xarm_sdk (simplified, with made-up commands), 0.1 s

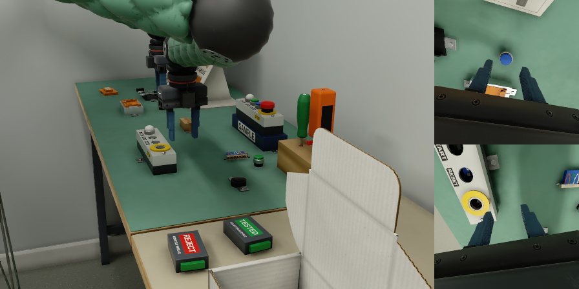R 541 -292 87, -1 0 -100, 95 -31 -1, 48. L 798 171 72, 0 0 -100, -37 -93 0, 48. Base. Camera -188 -1269 498, 61 71 -34, 76 -65 0
right.set_servo_cartesian([541.1, -292.1, 86.9, -179.5, 0.2, 71.7])
right.set_gripper_position(369)
left.set_servo_cartesian([797.9, 170.6, 71.7, 179.8, -0.1, -21.5])
left.set_gripper_position(368)
base.move(0.0, 0.0, 0.0)

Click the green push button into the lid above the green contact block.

right.set_servo_cartesian([584.8, -326.0, 86.2, -179.9, 0.1, 75.2])
left.set_servo_cartesian([797.8, 170.6, 71.7, 179.9, -0.1, -21.5])
